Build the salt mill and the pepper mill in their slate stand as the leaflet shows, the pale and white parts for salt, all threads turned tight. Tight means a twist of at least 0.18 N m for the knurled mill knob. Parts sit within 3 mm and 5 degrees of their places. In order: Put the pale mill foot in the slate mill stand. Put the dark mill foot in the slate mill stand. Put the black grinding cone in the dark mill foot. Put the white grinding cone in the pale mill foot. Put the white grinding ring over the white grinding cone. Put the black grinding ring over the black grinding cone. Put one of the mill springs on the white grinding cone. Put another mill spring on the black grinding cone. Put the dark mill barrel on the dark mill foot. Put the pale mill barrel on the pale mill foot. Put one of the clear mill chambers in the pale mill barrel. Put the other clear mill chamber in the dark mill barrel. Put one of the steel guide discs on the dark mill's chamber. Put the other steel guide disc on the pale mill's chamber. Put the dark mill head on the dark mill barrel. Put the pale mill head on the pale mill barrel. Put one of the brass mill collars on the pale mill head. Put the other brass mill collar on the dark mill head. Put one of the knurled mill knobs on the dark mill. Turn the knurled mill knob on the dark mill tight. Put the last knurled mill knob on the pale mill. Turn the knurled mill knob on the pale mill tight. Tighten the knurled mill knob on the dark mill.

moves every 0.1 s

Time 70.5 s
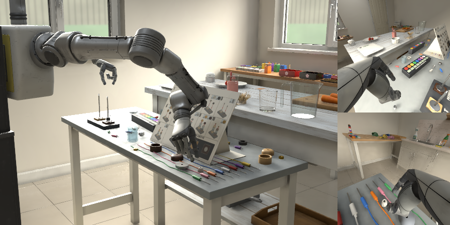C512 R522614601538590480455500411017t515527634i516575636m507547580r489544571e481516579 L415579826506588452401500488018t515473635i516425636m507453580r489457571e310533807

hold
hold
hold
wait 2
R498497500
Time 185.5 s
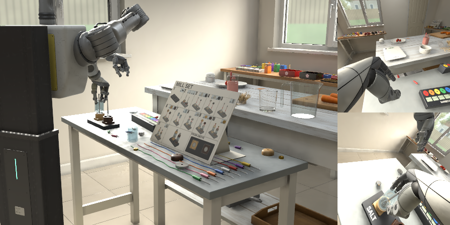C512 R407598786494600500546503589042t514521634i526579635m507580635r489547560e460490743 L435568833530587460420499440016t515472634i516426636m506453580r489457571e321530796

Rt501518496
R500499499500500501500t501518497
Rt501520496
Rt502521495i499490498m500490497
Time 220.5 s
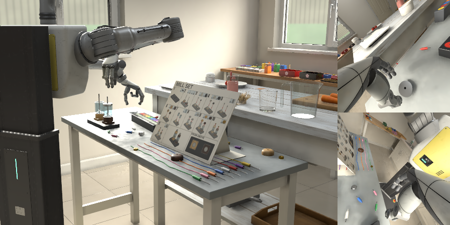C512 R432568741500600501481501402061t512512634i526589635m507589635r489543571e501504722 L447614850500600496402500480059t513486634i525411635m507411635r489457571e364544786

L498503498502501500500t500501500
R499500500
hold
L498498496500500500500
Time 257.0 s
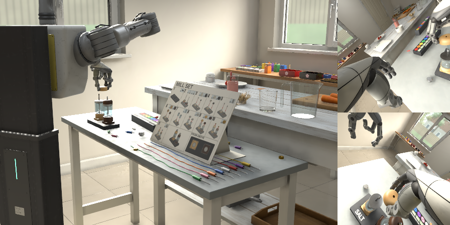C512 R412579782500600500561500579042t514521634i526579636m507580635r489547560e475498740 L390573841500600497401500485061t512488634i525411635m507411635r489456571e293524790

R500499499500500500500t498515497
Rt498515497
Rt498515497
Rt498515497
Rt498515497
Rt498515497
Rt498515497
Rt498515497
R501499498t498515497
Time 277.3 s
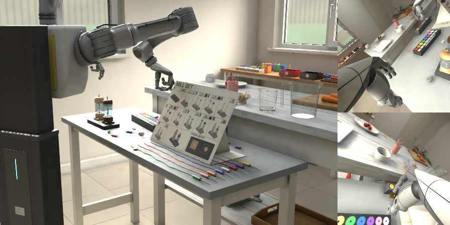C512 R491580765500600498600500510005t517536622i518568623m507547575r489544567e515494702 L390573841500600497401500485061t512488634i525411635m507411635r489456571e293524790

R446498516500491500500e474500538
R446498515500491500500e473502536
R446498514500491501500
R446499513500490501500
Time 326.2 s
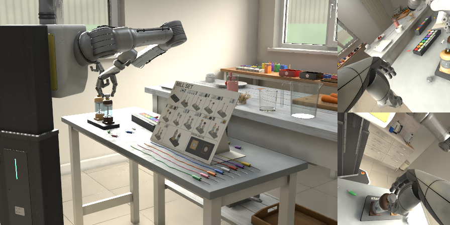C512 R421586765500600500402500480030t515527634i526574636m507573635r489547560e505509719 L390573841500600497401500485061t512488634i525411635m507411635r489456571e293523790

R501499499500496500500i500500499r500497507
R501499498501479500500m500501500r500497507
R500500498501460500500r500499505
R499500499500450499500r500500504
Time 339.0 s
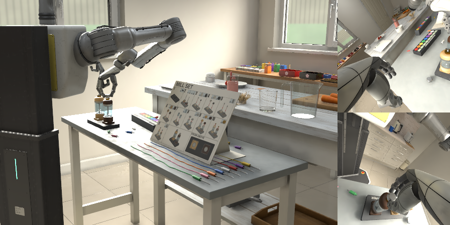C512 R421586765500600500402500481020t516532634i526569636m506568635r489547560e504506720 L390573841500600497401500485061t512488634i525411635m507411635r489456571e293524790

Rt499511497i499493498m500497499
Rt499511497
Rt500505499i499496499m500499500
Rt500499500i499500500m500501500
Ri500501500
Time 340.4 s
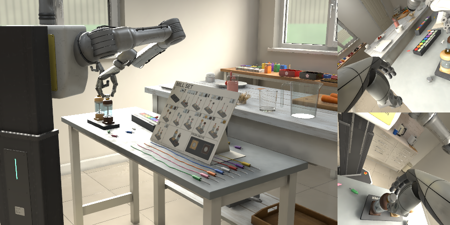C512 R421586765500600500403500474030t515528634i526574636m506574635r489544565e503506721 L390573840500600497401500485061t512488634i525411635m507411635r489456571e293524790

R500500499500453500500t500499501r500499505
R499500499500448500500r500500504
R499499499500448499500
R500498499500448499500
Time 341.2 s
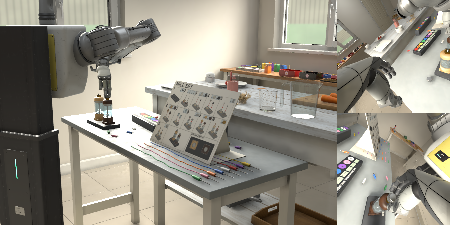C512 R421586765499600500526500403031t515527635i526574636m506574635r489543571e474506741 L390573841500600497401500485061t512488634i525411635m507411635r489456571e293524790

R501499498501448499500
R501498498501448499500
R500498498500448499500
R500499499500447499500e483479502
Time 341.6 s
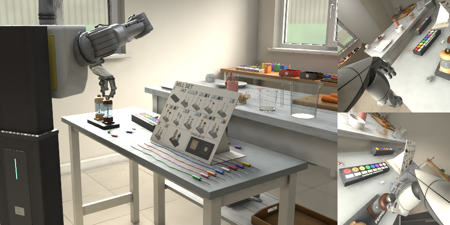C512 R421586765499600500585501448031t515527635i526574636m506574635r489543571e465500744 L390573841500600497401500485061t512488634i525411635m507411635r489456571e293524790

R500499499501447499500
R501499499501448499500
R501499499501449500500
R501499499500449500500
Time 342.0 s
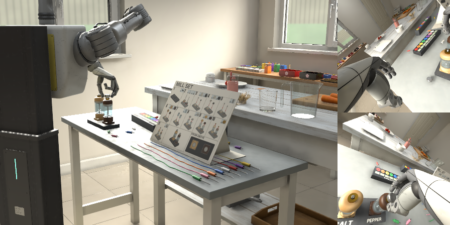C512 R421586765499600500599501512031t515527635i526574636m506574635r489543571e464490742 L390573841500600497401500485061t512488634i525411635m507411635r489456571e293524790

R501498498500449500500
R500498498500449500500e519478486
R500499498501462500500
R500499498501482500500
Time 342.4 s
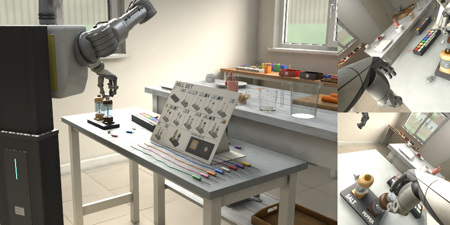C512 R421586765500600500569500573031t515527635i526574636m506574635r489543571e470482737 L390573841500600497401500485061t512488634i525411635m507411635r489456571e293524790

hold
hold
Rt501504500i499496500m501499501
Rt501506500i499494500m501496501
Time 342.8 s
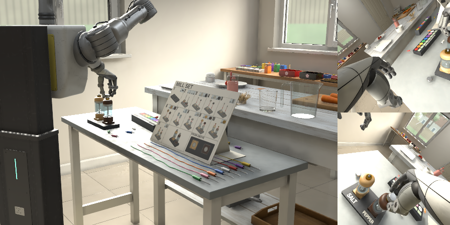C512 R421586765500600500566500575027t515529635i526572636m507573635r489543571e470482737 L390573841500600497401500485061t512488634i525411635m507411635r489456571e293524790

hold
Rt500504499i500497499m500498499
R501500499t501510497i500495498m499497498r500500498
Rt501513496i499493498m499496498r500500497
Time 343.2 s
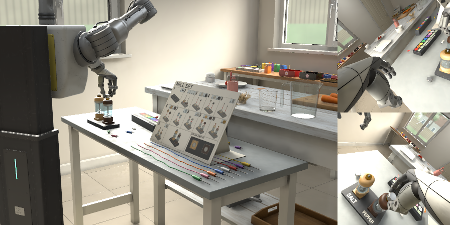C512 R421586765500600500566500575022t515532634i526570636m507570635r489543571e470482737 L390573841500600497401500485061t512488634i525411635m507411635r489456571e293524790

R501499499500505500500t501512496r500500497
R501499499500523500500t501514496i499492498m500495498r500500497
R500499499500541500500t501514496i499491497r500500497
R499499499500550500500t501515496i498490497m500494498r500500497
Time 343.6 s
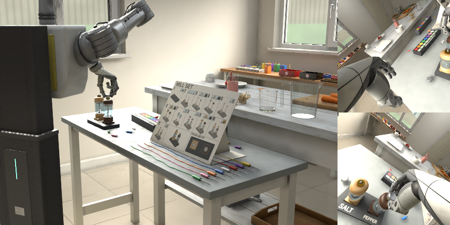C512 R421586765500600500586500551020t516533634i526570635m507569634r489543566e467485740 L390573841500600497401500485061t512488634i525411635m507411635r489456571e293524790

R500499499500552500500t501515496r500501497
R501499498500552500500t501515496r500501497
R501499498500552500500t501515496r500501497
R501499498500552500500t501514496i499491498e499521505
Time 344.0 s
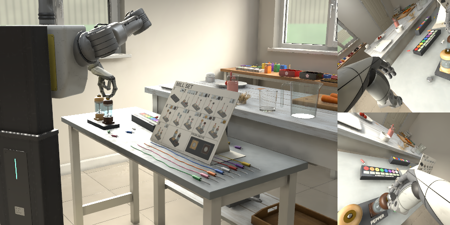C512 R421586765500600500595500468020t516533634i526570635m507569635r489545562e463495743 L390573841500600497401500485061t512488634i525411635m507411635r489456571e293524790

R501499499500551500500t500513496i499492498m500495498r500501498
R501499499500551500500t500513497m500496499
R501499499500551500500t500512497r500502499
R501499498500552501500t500511497i499493498
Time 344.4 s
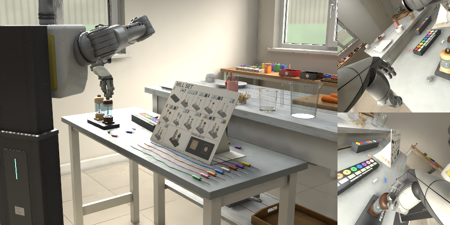C512 R421586765501600500548500412020t516533634i526570636m507569635r489546560e468503743 L390573841500600497401500485061t512488634i525411635m507411635r489456571e293523790

R501500498500552501500t500510497i499494498m500497498
R502500499500552501500t500509498m500498499
R501499499501551500500t500508498
R501499498501552500500t500510497m500497499e536508481
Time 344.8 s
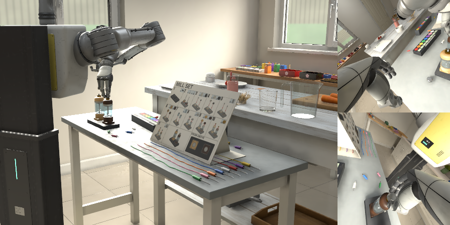C512 R421586765501600500483500401021t516532634i526569635m507569635r489547560e480509738 L390573841500600497401500485061t512488634i525411635m507411635r489456571e293523790

R501499498501552501500t500511497
R502499498501551501500t500512497i498493498m500496499
R501499498501551501500t500513497i498492498
R501499498501552501500t500513497m500495499e535495470
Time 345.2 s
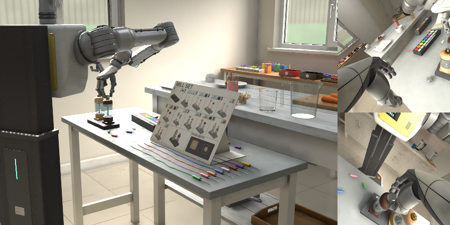C512 R421586765502600499415501448020t516532634i525569635m507569635r489547560e496510728 L390573841500600497401500485061t512488634i525411635m507411635r489456571e292523790

R501499499501548502500t500513496
R501499498501529502500t500512497i499493498m500496499
R500498498t500511497i499494498m500497499
Rt499509498
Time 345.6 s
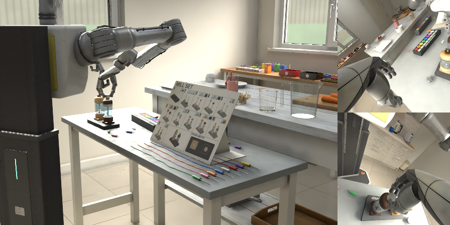C512 R421586765500600499402500480021t516532634i526570635m507569635r489547560e504507720 L390573841500600497401500485061t512488634i525411635m507411635r489456571e292523790

Rt499508498i499495499m500498499
R500499498t499508498
Rt499508498
Rt499508498
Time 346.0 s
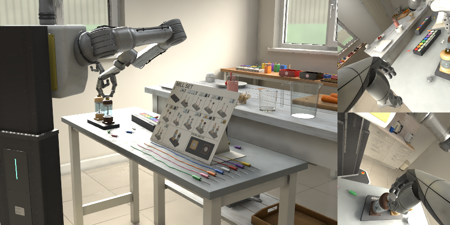C512 R421586765500600500402500480021t515532634i526570636m507569635r489547560e504507720 L390573841500600497401500485061t512488634i525411635m507411635r489456571e293523790

R500499498t499508498r500499501
Rt499507498m500498499
Rt499507498
Rt499507498r500500501
Rt499508498
Rt499504499i500498499m500499500
Rt500500501i500501500m500501500r500500499
Rt500499500
Ri500501500m500501500
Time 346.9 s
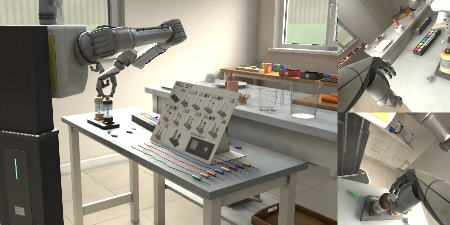C512 R421586765500600500402500480024t515530635i526571636m507570635r489546561e504507720 L390573841500600497401500485061t512488634i525411635m507411635r489456571e293523790

Rt500499499i500501500m500501500
Rt500499500i500502500m500502500
Rt499497500i500503500m500503500
Ri500503500
Rm500501500r500498504
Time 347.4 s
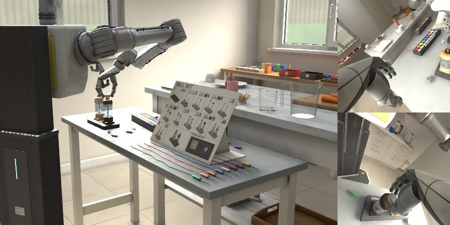C512 R421586765500600500402500480030t515527634i526574636m507574635r489546561e504507720 L390573841500600497401500485061t512488634i525411635m507411635r489456571e293523790

Rr500498507
R501499498500487500500r500498507
R501499498500467499500r500499506
R500500499500453500500
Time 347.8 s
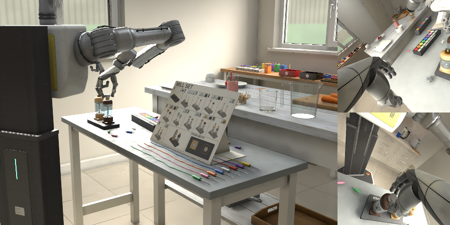C512 R421586765500600500406500467031t515527634i526575636m507574635r489543568e501509723 L390573840500600497401500485061t512488634i525411635m507411635r489456571e293523790

R499500500500448500500
R499499499500448500500
R499498498500447499500
R500498498500447499500
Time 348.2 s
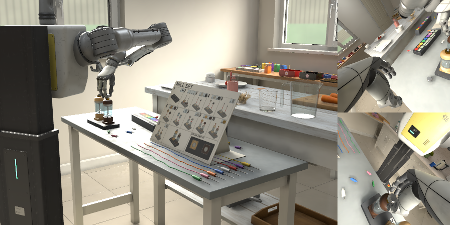C512 R421586765499600500452500412031t515527634i526575636m507574635r489543571e486511735 L390574841500600497401500485061t512488634i525411635m507411635r489456571e293523790

R500499499500448499500e460490521
R500499499500448499500
R500499499500448499500
R501499498500448499500r500500501
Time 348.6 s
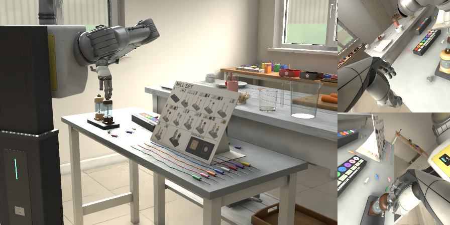C512 R421586765499600500535500406031t515527634i526575636m507574635r489543571e472506742 L390573841500600497401500485061t512488634i525411635m507411635r489456571e293523790

R501499498501447499500
R500499498501447499500
R500498499500448499500e483478502
R500498499500448499500
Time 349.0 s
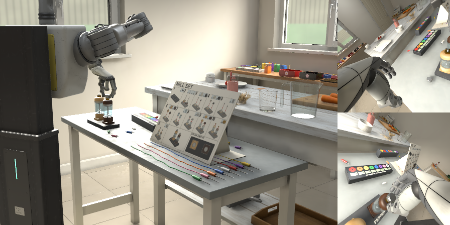C512 R421586765499600500590501456031t515527634i526575636m507574635r489543572e464498744 L390573841500600497401500485061t512488634i525411635m507411635r489456571e293524790

R501499498501448499500
R501499498501448500500
R501499498500449500500
R501498499500449500500
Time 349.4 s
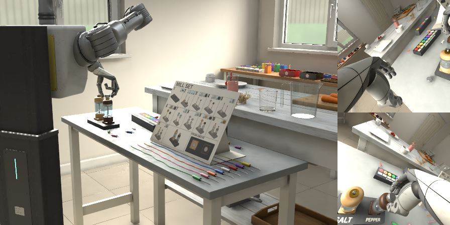C512 R421586765499600500595501531031t515527634i526575636m507574635r489543572e465488741 L390573841500600497401500485061t512488634i525411635m507411635r489456571e293524790

R500499499500449500500
R500499498501462500500
R500499497501482500500
hold
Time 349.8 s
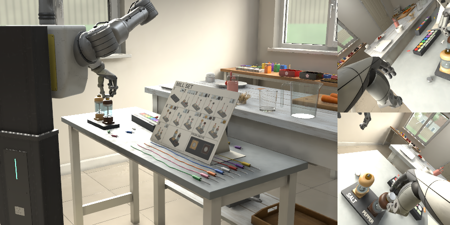C512 R421586765500600500566500575031t515527634i526575636m507574635r489543572e471483737 L390573840500600497401500485061t512488634i525411635m507411635r489456571e293524790

hold
Rt501503500i500497500m500499501
Rt501506500i500494500m500496501
Ri500494500m500495500
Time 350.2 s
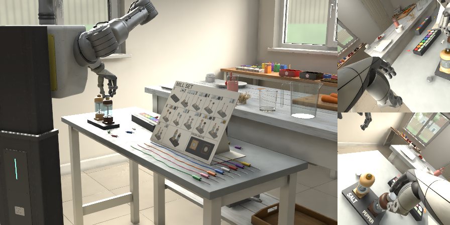C512 R421586765500600500566500575026t515530634i526572636m507572636r489543572e471483737 L390573841500600497401500485061t512488634i525411635m507411635r489456571e293524790

Rt500505499i500497499m500497499r500500499
R500500498500505500500t501510497i499495498m500496498r500500497
R500500498500523500500t501508497i499496498m500498498e487507508
R501499499500542500500t500507498i499495499m500498499r500500497
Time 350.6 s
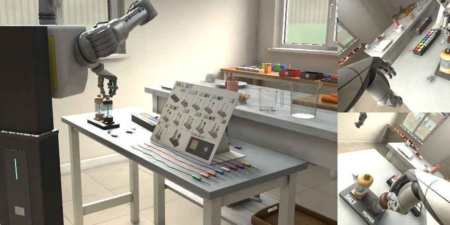C512 R421586765500600500571500571021t516533634i526571635m507569635r489543570e469484738 L390573841500600497401500485061t512488634i525411635m507411635r489456571e293524790

R500499499500551500500t500510497i499493498m500496498r500500497
R500499499500552500500t501516495i498491497m499494497r500500497
R501499499500552500500t501519494i498489497m499493497r500500497
R501499498500551500500t501520494m500493498r500501497
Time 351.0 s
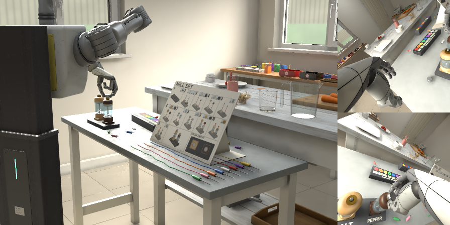C512 R421586765500600500600500506020t516533633i526570635m506569634r489543566e464493743 L389573841500600497401500485061t512488634i525411635m507411635r489456571e293524790

R501499498500551500500t502522493i498488497m500492498r500501497
R500499499500551500500t501521493i498487496m500491497r500501497e506521502
R501500499500552501500t501519494
R501500499500552501500t501517494i498488496m500493497r500501498
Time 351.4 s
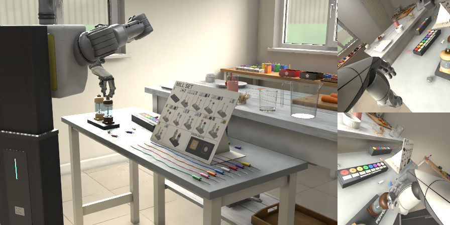C512 R421586765500600500570500429019t516534634i526570635m507568635r489545562e466502744 L390573841500600497401500485061t512488634i525411635m507411635r489456571e293523790

R501499499500551500500t500515495i498490497m500494498
R501499499500551500500t500514496m500495498r500502499
R501499498501551501500t500514496i498491497
R502499498501552501500t500513496m500496498e534511484
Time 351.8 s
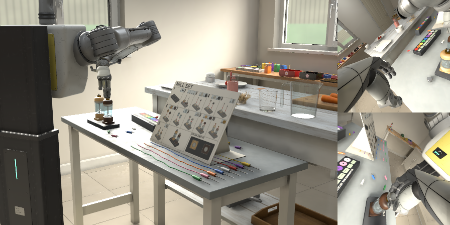C512 R421586765501600500502500400019t516533634i526570635m507568634r489546560e477509740 L390573841500600497401500485061t512488634i525411635m507411635r489456571e293523790

R502499498500552501500t500513496i499492498m500496499
R501500498500551501500t500513496
R501499498501551501500t500514496
R501499498501552501500t500514496i498491498m500495498
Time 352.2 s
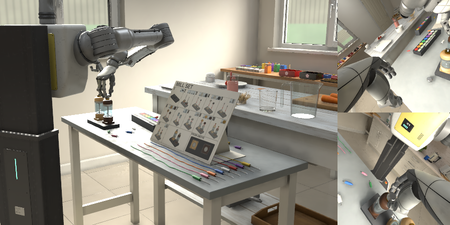C512 R421586765501600499433500426020t516533634i526570635m507569635r489547560e493511731 L390573841500600497401500485061t512488634i525411635m507411635r489456571e293523790

R501500498501552501500t500514496
R501499498501547501500t500513496m500496498e529490472
R500499498501529501500t500513497i498492498
R500499498501511501500t500512497i498493498m500497499
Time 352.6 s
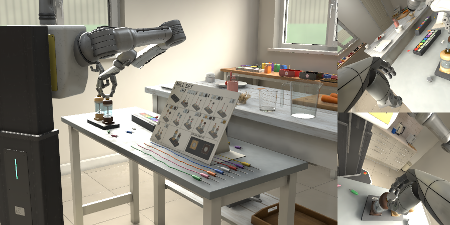C512 R421586765501600499402500479020t516533634i526570636m507568634r489547560e504508720 L390573840500600497401500485061t512488634i525411635m507411635r489456571e292524790

Rt499512497
Rt499511497
Rt499510497m500498500
Rt499509498i499493498
Rt500504499i500497499m500499500
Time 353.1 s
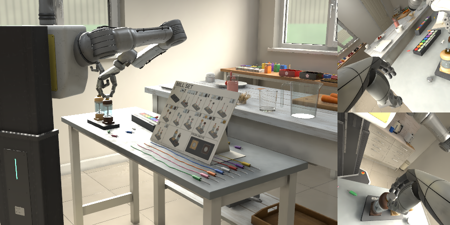C512 R421586765500600500402500480020t516533634i526570636m507568635r489547560e505508719 L390573841500600497401500485061t512488634i525411635m507411635r489456571e293524790

Rt500501500i500501500m500500499
Rt500499500m500501500
Rm500501500
Rt500499500i500501500m500501500
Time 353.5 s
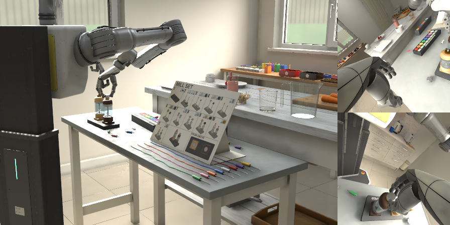C512 R421586765500600500402500480023t515531634i526572636m507569635r489547560e505508719 L390573841500600497401500485061t512488634i525411635m507411635r489456571e293524790

Rt500499500i500502500m500502500
Rt500497500i500503500m500503500
Rm500503500
hold
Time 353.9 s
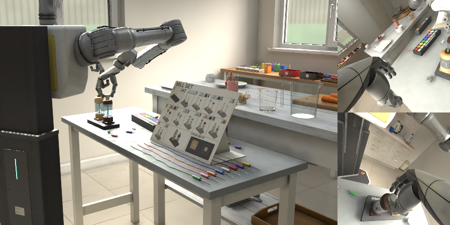C512 R421586765500600500402500480029t515528634i526574636m507572635r489547560e505508719 L390573841500600497401500485061t512488634i525411635m507411635r489456571e293524790

Rr500498504
R500499499500487500500r500497507
R500500499500468500500m500501501r500497507
R500500499500455500500r500499506
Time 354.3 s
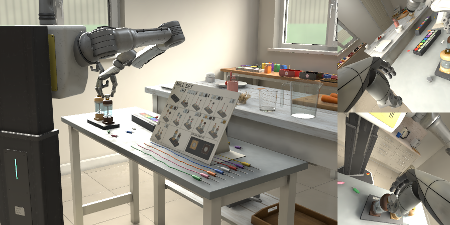C512 R421586765500600500408500460030t515528634i526575636m507573635r489544567e501510723 L390573840500600497401500485061t512488634i525411635m507411635r489456571e293524790

R500499499500450500500r500500504
R500499499500450499500i500499500
R499499499500450499500
R500499498500450499500
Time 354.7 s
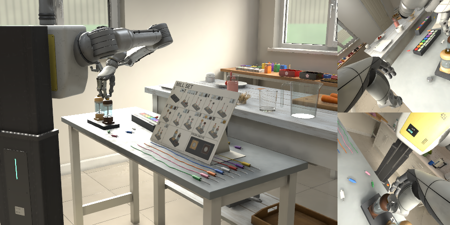C512 R421586765499600500449500414030t515527634i526574636m507574636r489544571e487511734 L390573841500600497401500485061t512488634i525411635m507411635r489456571e292524790

R500499498500450499500
R500499499500463499500
R500499499500482499500
R501499498501494499500
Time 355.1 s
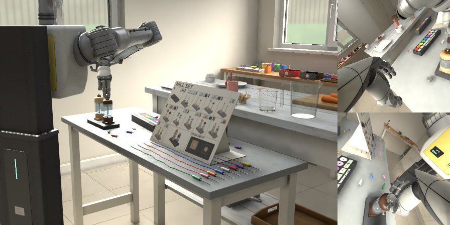C512 R421586765499600500506500400030t515527634i526574636m507574636r489544571e477509740 L389573841500600497401500485061t512488634i525411635m507411635r489456571e293524790

hold
hold
hold
hold
